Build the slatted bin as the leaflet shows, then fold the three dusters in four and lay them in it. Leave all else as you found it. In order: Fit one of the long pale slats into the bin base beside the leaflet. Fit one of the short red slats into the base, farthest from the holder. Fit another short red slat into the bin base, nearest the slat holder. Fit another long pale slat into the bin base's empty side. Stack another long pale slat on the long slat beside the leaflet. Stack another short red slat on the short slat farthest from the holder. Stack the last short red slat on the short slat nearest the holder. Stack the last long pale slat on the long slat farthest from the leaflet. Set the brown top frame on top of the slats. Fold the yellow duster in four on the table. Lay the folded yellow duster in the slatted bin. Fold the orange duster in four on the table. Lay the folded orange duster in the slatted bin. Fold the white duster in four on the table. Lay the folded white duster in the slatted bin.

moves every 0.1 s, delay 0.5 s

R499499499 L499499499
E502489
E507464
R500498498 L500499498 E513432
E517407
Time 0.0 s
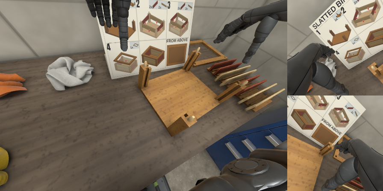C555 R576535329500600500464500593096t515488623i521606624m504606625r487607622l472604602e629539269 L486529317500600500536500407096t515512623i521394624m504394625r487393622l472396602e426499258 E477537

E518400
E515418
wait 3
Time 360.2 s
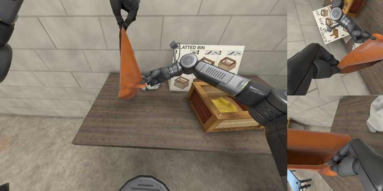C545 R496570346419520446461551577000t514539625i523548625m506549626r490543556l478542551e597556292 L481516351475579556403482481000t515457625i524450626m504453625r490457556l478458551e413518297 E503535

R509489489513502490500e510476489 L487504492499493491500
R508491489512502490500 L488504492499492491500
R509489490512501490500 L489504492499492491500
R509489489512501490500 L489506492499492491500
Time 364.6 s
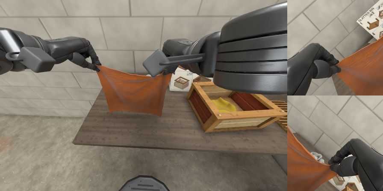C545 R515541322491588547483452586000t514540625i523547625m506548625r490543556l478542551e603504265 L458541328518588545465548420000t516457625i524449626m504455625r490457556l478458551e372546271 E503535

hold
hold
hold
hold
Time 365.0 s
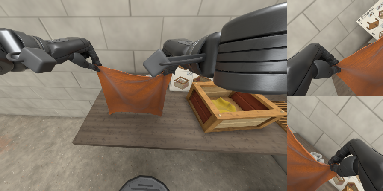C545 R515541322491588547483452586000t514540625i523547625m506548625r490543556l478542551e603504265 L458541328518588545465548420000t516457625i524449626m504455625r490457556l478458551e372546271 E503535

R501504498 L500503498
R501508497 L500508497500500499500
R502515497 L499514497499500499500e495504491
R502518499 L499517499e495505491
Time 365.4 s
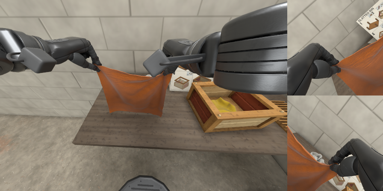C545 R515541322491588547483452586000t514540625i523547625m506548625r490543556l478542551e603504265 L458541328518588545465548420000t516457625i524449626m504455625r490457556l478458551e372546271 E503535

R502520503 L500518504e496506494
R502517509 L501517509
R502514514e499507508 L502514514
R503511517e499507507 L502511517
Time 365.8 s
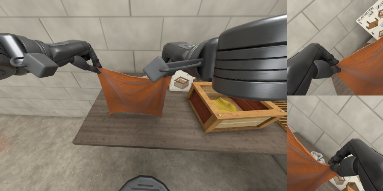C545 R515544322490588547483452586000t514540625i523547625m506548625r490543556l478542551e603505266 L458544328519588544466548419000t516457625i524449626m504455625r490457556l478458551e371547269 E503535

R503509518e500507507 L503509518
R503509519e500508508 L502508519
R503508519 L503507519
R503507519 L502507519
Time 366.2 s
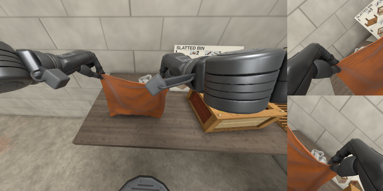C545 R516552325491588547483452586000t514540625i523547625m506548625r490543556l478542551e603508270 L458552331519588544466548419000t516457625i524449626m504455625r490457556l478458551e370550268 E503535

R502506520 L502506519
R502505520501500500500 L503505520
R503506520 L503505520
R504505520 L503505520
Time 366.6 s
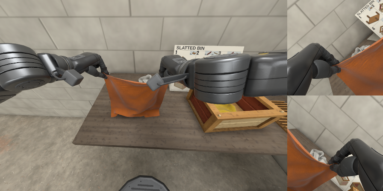C545 R517556333491588547483452586000t514540625i523547625m506548625r490543556l478542551e602511273 L459555339519588544466547419000t516457625i524449626m504455625r490457556l478458551e372552271 E503535

R503505520e497505506 L502505520
R502505520e497504506 L503505520
R502505520e496505507 L502506519
R503506519e498507507 L502506519
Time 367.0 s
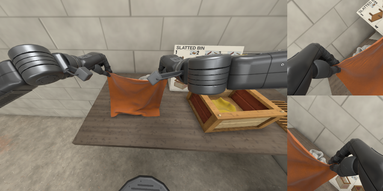C545 R518558341491588547483452586000t514540625i523547625m506548625r490543556l478542551e602514276 L460558347519588543466547419000t516457625i524449626m504455625r490457556l478458551e374554275 E503535

R503507518e497507507 L503507519
R503509518 L503508518
R502510518 L503510517
R502511518 L502511517
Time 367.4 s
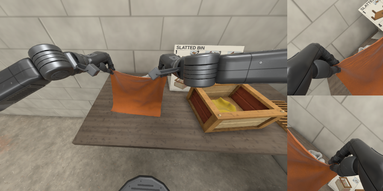C545 R518561350491588547483452586000t514540625i523547625m506548625r490543556l478542551e601516278 L460561356519588544466547419000t516457625i524449626m504455625r490457556l478458551e377555279 E503535

R502512516 L502512516
R503513515 L502513516e506503506
R502513515 L502513516
R502513516 L502512515
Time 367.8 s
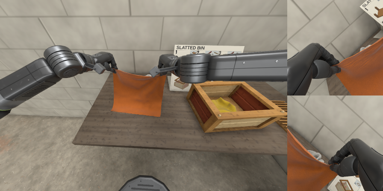C545 R519564357491588547483452586000t514540625i523547625m506548625r490543556l478542551e600519281 L461564363519588544466547419000t516457625i524449626m504455625r490457556l478458551e380557282 E503535

R502514516 L502513515
R503513515e495508507 L502513515
R502510512 L502511512
R502506509 L501508509
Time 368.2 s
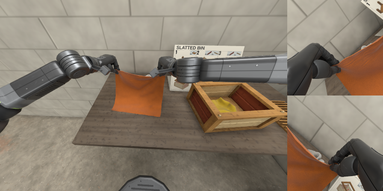C545 R520570364491588547483452586000t514540625i523547625m506548625r490543556l478542551e598524284 L462570370519588544466548419000t516457625i524449626m504455625r490457556l478458551e382559285 E503535

R501502504
hold
hold
L501499499
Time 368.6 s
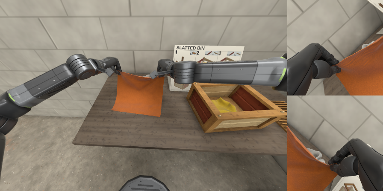C545 R521575370491588547483452586000t514540625i523547625m506548625r490543556l478542551e596527287 L463576376519588543466547419000t516457625i524449626m504455625r490457556l478458551e385562287 E503535

hold
hold
hold
hold
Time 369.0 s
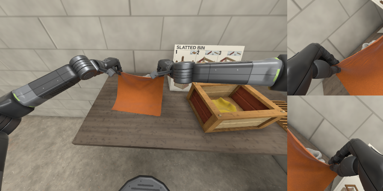C545 R521576372491588547483452586000t514540625i523547625m506548625r490543556l478542551e596527288 L463576377519588544466548419000t516457625i524449626m504455625r490457556l478458551e385562287 E503535

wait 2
R501503500 L501502500
R501508500 L501506501
R501514501500501500500 L501513503500501500500
R501517502 L502516504
R501519502500502500500 L502518504500501500500
R501519501e496511506 L502518504
R501520501e495511506 L501519505501501500500
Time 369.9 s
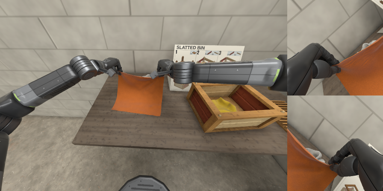C545 R521577372491588547483452586000t514540625i523547625m506548625r490543556l478542551e596529288 L463577378519588544466548419000t516457625i524449626m504455625r490457556l478458551e385563288 E503535

R501520501500501500500 L502518504501502500500
R500518497501502500500 L501517501
R500517491 L501518496501501500500
R498513485502501499500 L499514490502501500500
